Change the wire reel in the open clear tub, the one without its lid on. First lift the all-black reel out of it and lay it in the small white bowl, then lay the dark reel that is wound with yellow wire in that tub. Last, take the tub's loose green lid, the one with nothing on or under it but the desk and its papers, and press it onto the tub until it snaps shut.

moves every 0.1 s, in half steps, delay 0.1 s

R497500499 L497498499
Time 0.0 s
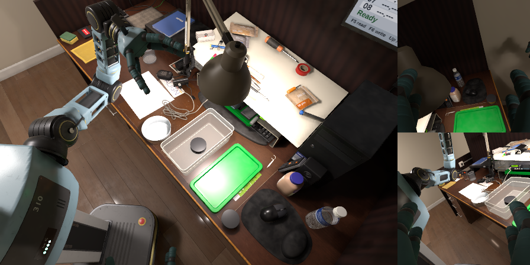C560 R468635248477519595592537515112t519434631i519566631m481566631r481434631e427675175 L476594352572522435431533435112t519566631i519434631m481434631r481566631e409653390

R497494499 L497494499
R497484499e500484500 L497482497e500484500
R497466499e500466500 L497466497e500468500
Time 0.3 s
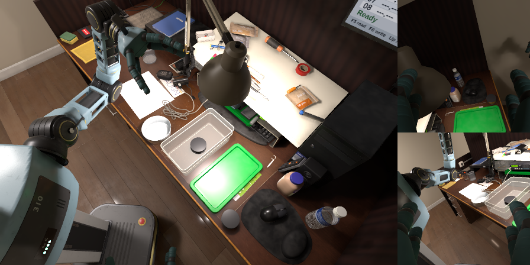C560 R468635248477519595592538515112t519434631i519566631m481566631r481434631e427675175 L476593352572522434431533435112t519566631i519434631m481434631r481566631e409652391

R497450497e500450500 L497448497e500450500
R497434497e504440500 L497434499e499436503
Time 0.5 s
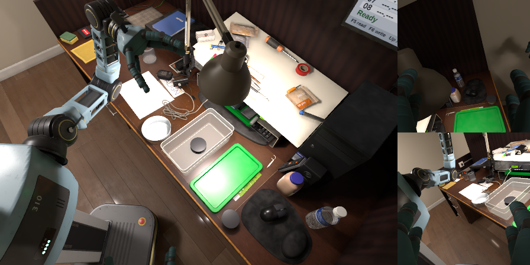C560 R468633248477519595592538515112t519434631i519566631m481566631r481434631e427673175 L476592352572522434431533435112t519566631i519434631m481434631r481566631e409651391

R497430497e507436502 L497428499e500430504
R499434498e504438500 L497434499e499434503
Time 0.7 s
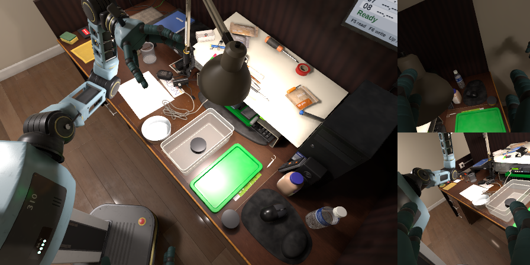C560 R468626248477519595592538514112t519434631i519566631m481566631r481434631e428666175 L476585352572522434431533435112t519566631i519434631m481434631r481566631e409643391

R499438498e503440501 L497438497e500440500
R497440499e500442500 L497442497e500442500
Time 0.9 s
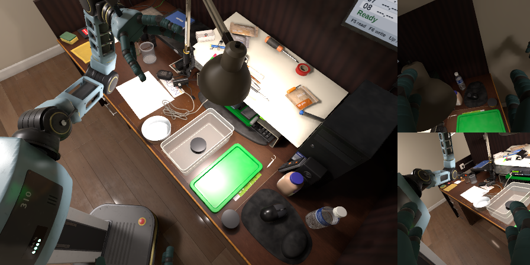C560 R468622248477519595592538514112t519434631i519566631m481566631r481434631e428663175 L476581352572522434431533435112t519566631i519434631m481434631r481566631e409640391

R497442499e500444500 L497442497e500444500
R497444499e500444500 L497442499e500444500
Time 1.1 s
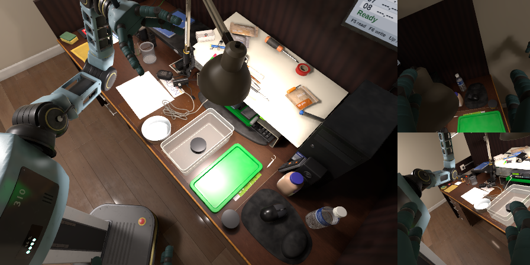C560 R468616248477519595592538515112t519434631i519566631m481566631r481434631e428656175 L476575352572522434431533435112t519566631i519434631m481434631r481566631e409633391

R497448497e498446501 L497446499e500448500
R497456497e494450500 L497456499e500456496
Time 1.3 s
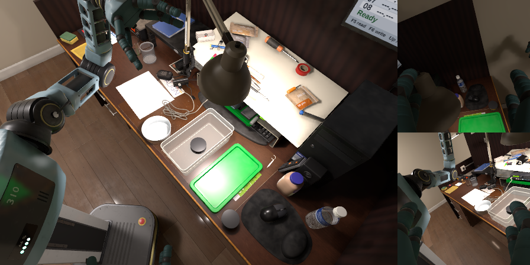C560 R468613248477519595592538515112t519434631i519566631m481566631r481434631e428654175 L476572352572522434431533435112t519566631i519434631m481434631r481566631e409631391

R497472497e494466500 L497472497e500472496
hold
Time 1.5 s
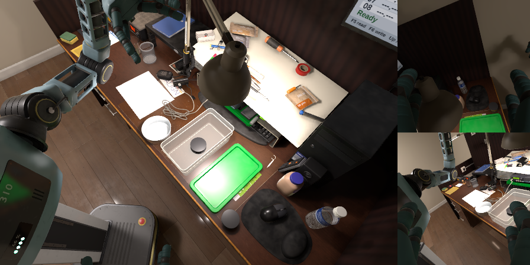C560 R468608248477519595592538515112t519434631i519566631m481566631r481434631e427649175 L476567352572522435431533435112t519566631i519434631m481434631r481566631e409626391

hold
hold
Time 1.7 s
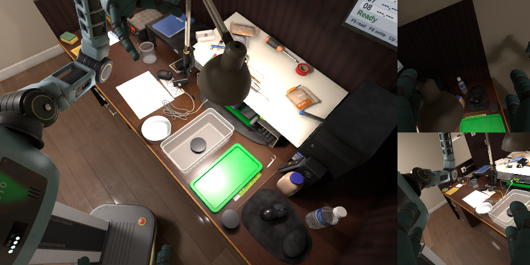C560 R468608248477519595592538515112t519434631i519566631m481566631r481434631e427648175 L476567352572522435431533435112t519566631i519434631m481434631r481566631e409626390

hold
L499528515500492504500t500490500i500510500m500510500r500490500
R497498499 L503560531497482508500t500488500i500512500m500512500r500488500
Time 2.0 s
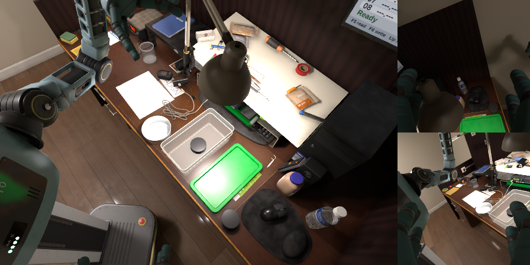C560 R468608248477519595592538515112t519434631i519566631m481566631r481434631e427648175 L476567352572522435431533435112t519566631i519434631m481434631r481566631e409627390

L505592547494472513500t500489500i500511500m500511500r500489500
L508610555493468515500t500494501i500511502m500511502r500489502
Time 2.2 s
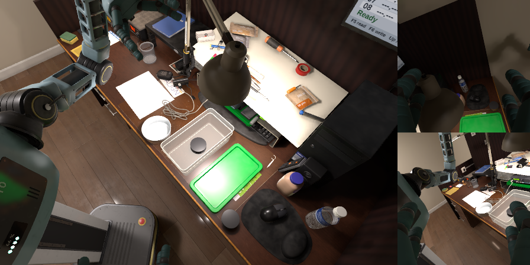C560 R468608248477519595592538515112t519434631i519566631m481566631r481434631e427648175 L476572355575523438434531431097t519556631i519443631m481443631r481557631e409633388

L510620558492464518500t500498500i500503500m500503500r500497500
L510624558493462520500t500492501i500512501m500512501r500488501
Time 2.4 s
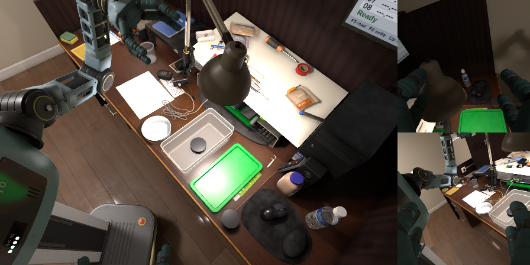C560 R468608248477519595592538515112t519434631i519566631m481566631r481434631e427648175 L478581360580524445440527425088t519553632i519448632m481448632r481552632e407641383

L509626557493460522500t500500499i500499499m500499499r500501499
L508628555493460522500t500494500i500509500m500509500r500491500
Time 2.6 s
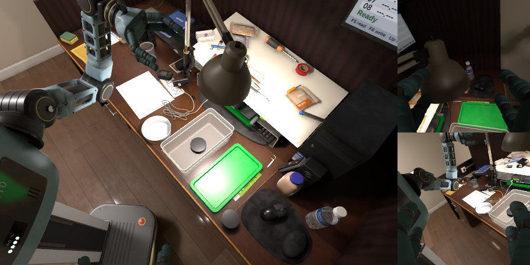C560 R468608248477519595592538515112t519434631i519566631m481566631r481434631e427648175 L479591365584527452447522418080t519549632i519453632m481453632r481547632e404648379

L509630550493460522500t500504499i500494499m500494499r500506499
L510630548493458522500i500495499m500495499r500505499
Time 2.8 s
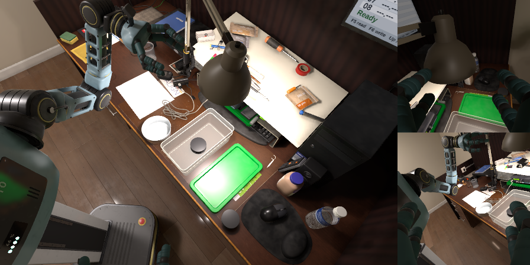C560 R468607248477519595592538515112t519434631i519566631m481566631r481434631e427648175 L480602369587531461455517412078t519548632i519454632m481454632r481546632e399654374

L512630543491458523500
L512630538492456524500
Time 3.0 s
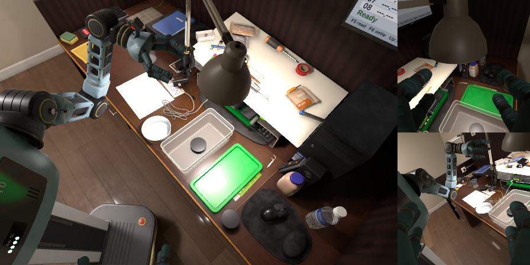C560 R468607248477519595592538515112t519434631i519566631m481566631r481434631e427648175 L481612374589536470464513407086t519552631i519450632m481450632r481550632e395658369

L512628532491456523500
L512624525493456522500
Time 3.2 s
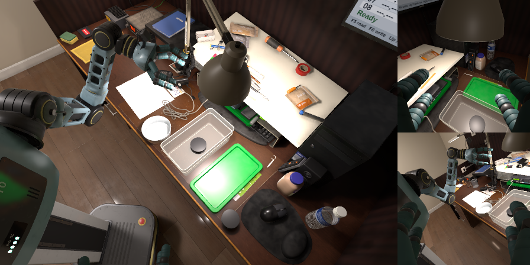C560 R468607248477519595592538515112t519434631i519566631m481566631r481434631e427648175 L482620376589539478472509404088t519552631i519448631m481448631r481552631e393660366

L511622517491456523500
L511618511491456523500
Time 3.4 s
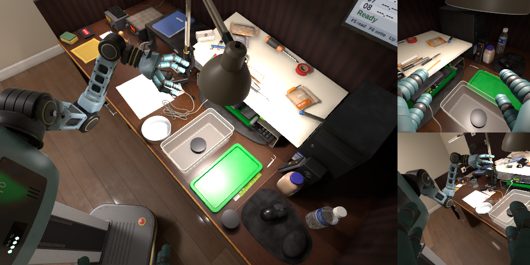C560 R468607248477519595592538515112t519434631i519566631m481566631r481434631e427648175 L484633380589545490486505401089t519553631i519448631m481448631r481552631e387664359

L511614502491456523500
L513612495491458523500
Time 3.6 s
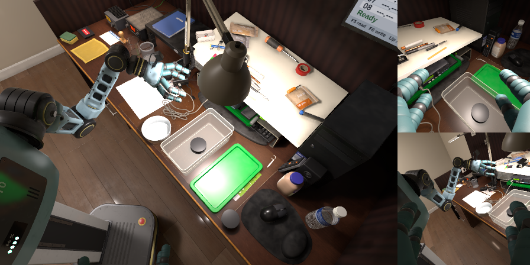C560 R468607248477519595592538515112t519434631i519566631m481566631r481434631e427648175 L484641381587549497495502400089t519553631i519448631m481448631r481552631e386665357

L514608486491458523500
L514604480491458523500
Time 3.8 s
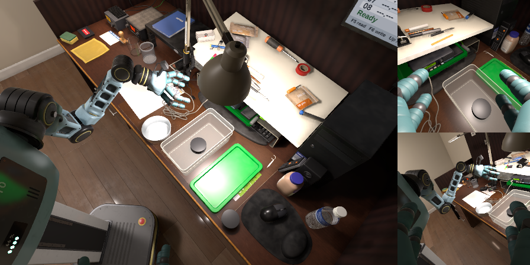C560 R468607248477519595592538515112t519434631i519566631m481566631r481434631e427648175 L485650381584555506507499400089t519553631i519448631m481448631r481552631e384666352

L515598471493456522500e510516449
L515594462493456522500
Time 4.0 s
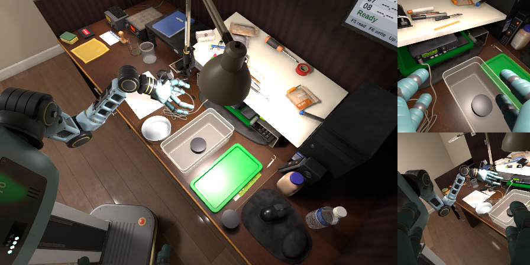C560 R468607248477519595592538515112t519434631i519566631m481566631r481434631e427648175 L487661379577561516522497402089t519553631i519448631m481448631r481552631e384669346

L516588453493456522500
L517586444491458523500
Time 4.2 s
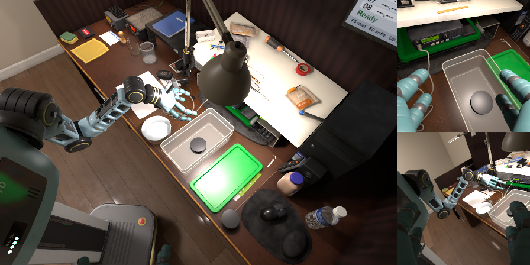C560 R468607248477519595592538515112t519434631i519566631m481566631r481434631e427648175 L488669377571566523534497406089t519553631i519448631m481448631r481552631e386670341

L518580435491458523500
L519576426491458523500
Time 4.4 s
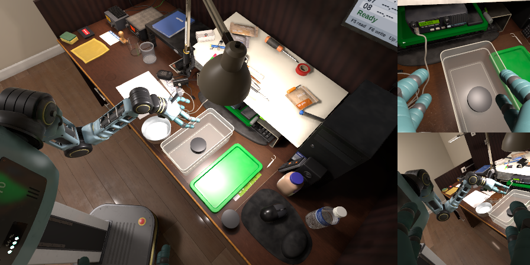C560 R468607248477519595592538515112t519434631i519566631m481566631r481434631e427648175 L490676372564571530545497411089t519553631i519448631m481448631r481552631e389671336

L520568424493460520500
L519558426494464517500
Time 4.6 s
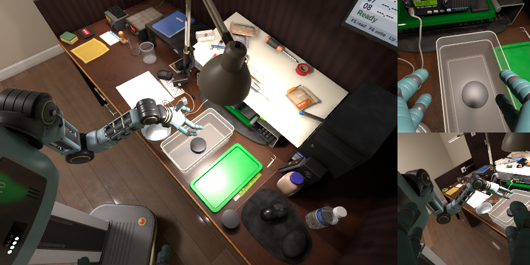C560 R468607248477519595592538515112t519434631i519566631m481566631r481434631e427648175 L491683367555576535555498417089t519553631i519448631m481448631r481552631e393672330

L514538447496474512500e536500460
L506518470
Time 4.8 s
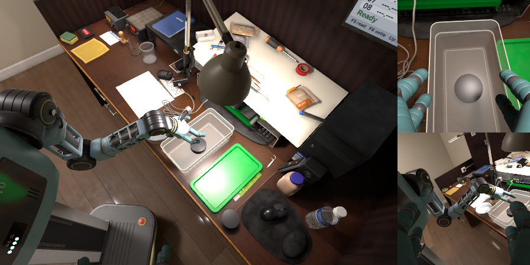C560 R468608248477519595592538515112t519434631i519566631m481566631r481434631e427648175 L492687362550578538562499421089t519553631i519448631m481448631r481552631e395672327

hold
hold
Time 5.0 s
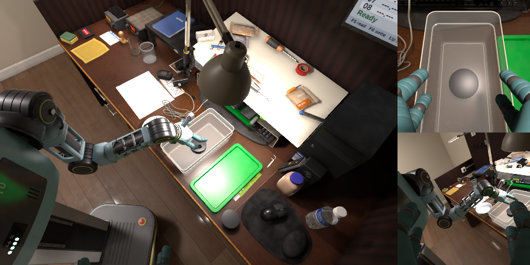C560 R468608248477519596592538515112t519434631i519566631m481566631r481434631e427648175 L493689359545580540566500425089t519553631i519448631m481448631r481552631e398672325

L498500501
hold
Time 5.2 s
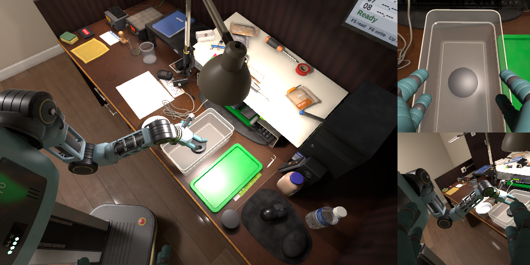C560 R468607248477519595592538515112t519434631i519566631m481566631r481434631e427648175 L493689358545580540567500425089t519553631i519448631m481448631r481552631e398672325

L501504502
L504526509
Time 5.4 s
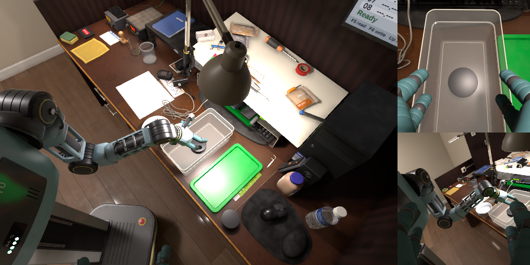C560 R468608248477519596592538515112t519434631i519566631m481566631r481434631e427648175 L493689358545580540567500425089t519553631i519448631m481448631r481552631e398672325

L509552518
L516582526
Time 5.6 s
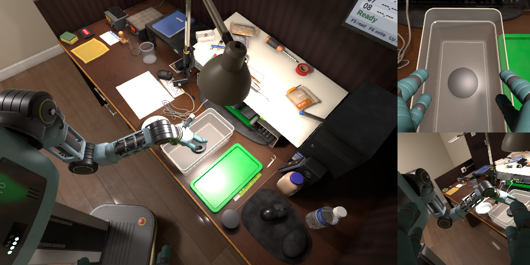C560 R468607248477519596592538515112t519434631i519566631m481566631r481434631e427648175 L494693360545580540567500426089t519553631i519448631m481448631r481552631e398672325

L521602528
L523604526e508500516
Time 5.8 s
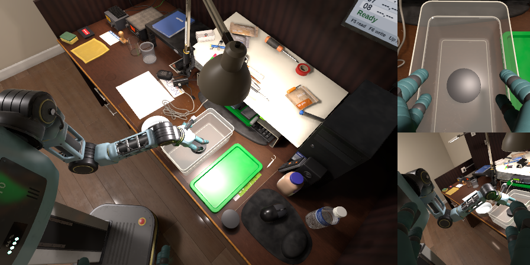C560 R468607248477519596592538515112t519434631i519566631m481566631r481434631e427648175 L496700362545580540567500425089t519553631i519448631m481448631r481552631e398672326

L519598523e511500517
L515580518
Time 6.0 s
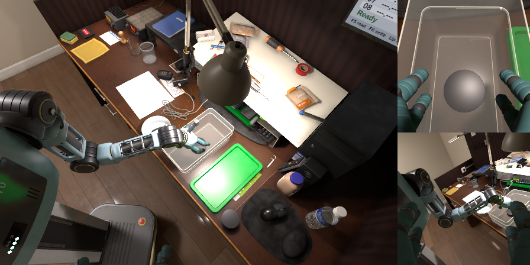C560 R468608248477519596592538514112t519434631i519566631m481566631r481434631e427648175 L498709364544580540567501426089t519553631i519448631m481448631r481552631e399672327

L512562515
L507538508
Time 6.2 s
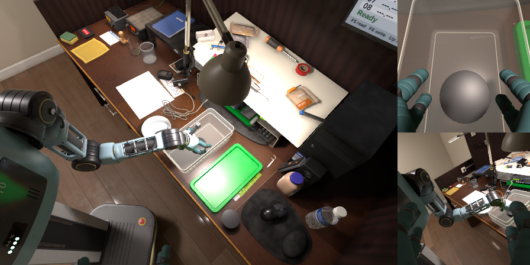C560 R468607248477519596592538515112t519434631i519566631m481566631r481434631e427648175 L499714365545580540567500425089t519553631i519448631m481448631r481552631e400672328

hold
hold
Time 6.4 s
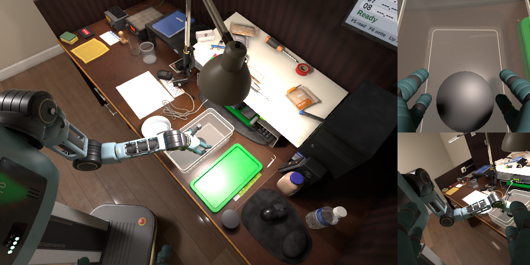C560 R468607248477519595592538515112t519434631i519566631m481566631r481434631e427648175 L500717365545580540567500425089t519553631i519448631m481448631r481552631e400672328

hold
hold
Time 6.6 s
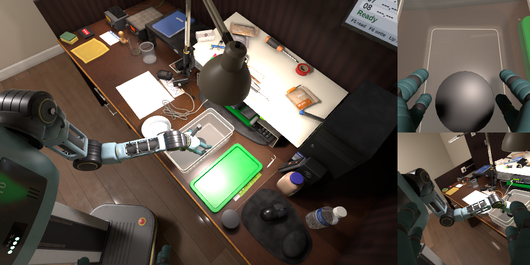C560 R468607248477519595592538515112t519434631i519566631m481566631r481434631e427648175 L500717365545580540567500425089t519553631i519448631m481448631r481552631e400672328

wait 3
L498498501
hold
hold
L498500501t500488500i500512500m500512500r500488500
L498502501
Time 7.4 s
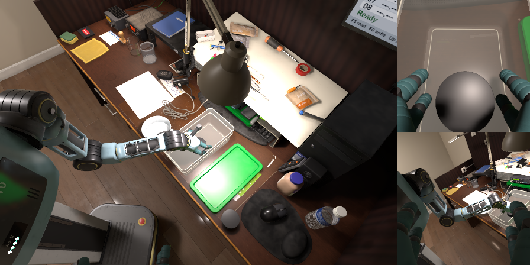C560 R468607248477519595592538515112t519434631i519566631m481566631r481434631e427648175 L500717365545580540567500425084t519550631i519450631m481450631r481550631e400672328

Lt500488500i500511500m500511500r500489500
L498502501t500488500i500511500r500502500
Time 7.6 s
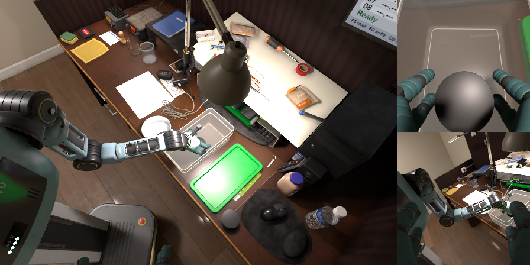C560 R468607248477519596592538515112t519434631i519566631m481566631r481434631e427648175 L500717365545580540567500425067t519541631i519458631m481456631r481545631e400672328

Lt500488500i500512500m500499500r500503500
L498500501t500497500i500507500m500501500r500499500
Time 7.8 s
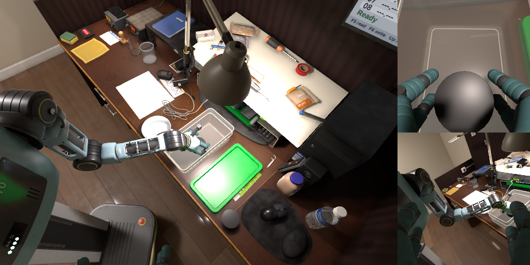C560 R468607248477519595592538515112t519434631i519566631m481566631r481434631e427648175 L500717366545580540567500425053t519533631i519465631m481456631r481547631e400672328

L498496501t500499499i500505499m500509500r500489500
L497492499t500493498i500513497m500520498r500478498
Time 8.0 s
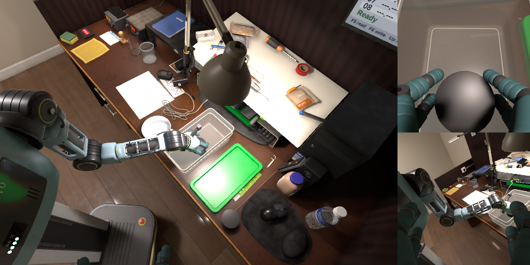C560 R468607248477519595592538515112t519434631i519566631m481566631r481434631e427648175 L500717366545580540567500425049t519533631i519468631m481457631r481546631e400672328

L494476496t500485496i500523493m500531495r500467495
L491456493t500486497i500522494m500533494r500466495
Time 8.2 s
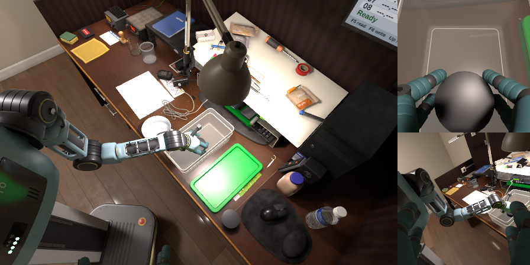C560 R468608248477519595591538515112t519434631i519566631m481566631r481434631e427648175 L500716365545580540567500425031t519525629i519478629m481458631r481544631e400672328

L482426487i500514496
L478400483i500505499e492500495
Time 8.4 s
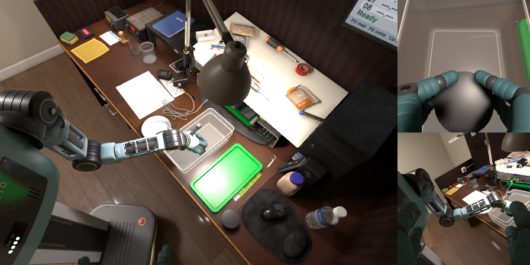C560 R468607248477519595592538515112t519434631i519566631m481566631r481434631e427648175 L499712365545580540567500425012t519518627i519490625m481458631r481543631e399672327

L473384480t500501500i500499501m500531495r500469495e493500494
L468380482t500504501i500494502m500527496r500473496e495500498
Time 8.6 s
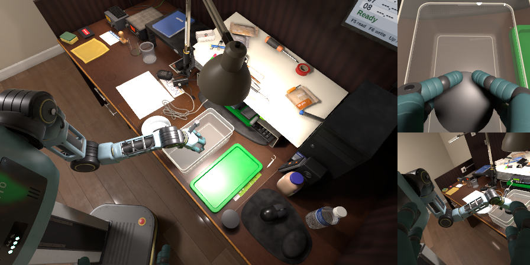C560 R468607248477519595592538515112t519434631i519566631m481566631r481434631e427648175 L497703363545580540567500425010t519517627i519491625m481458631r481543631e398672327

L453390494500506500500t500505502i500492503m500524497r500476498
L437406509498514501500t500505501i500493502m500523497r500477497
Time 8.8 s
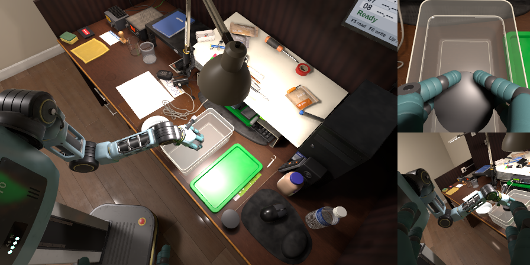C560 R468607248477519595591538515112t519434631i519566631m481566631r481434631e427648175 L494694362545580540566500425018t519520628i519487627m481457631r481544631e397672327

L421436528498526501500t500501500i500499500m500526496r500474497
L409462543500536500500t500497499i500504498m500530495r500470495
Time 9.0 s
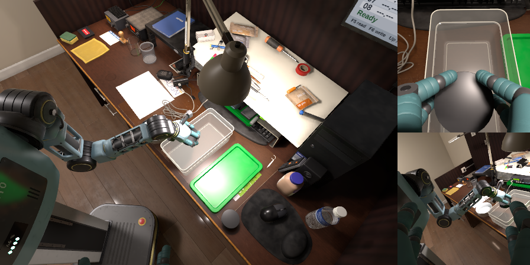C560 R468608248477519595591538515112t519434631i519566631m481566631r481434631e427648175 L488688364547580537562499421023t519523629i519484628m481458631r481544631e392672328

L404482552500544500500t500495499i500507498m500532495r500468495
L401490555500546500500t500496499i500506498m500532494e388472554
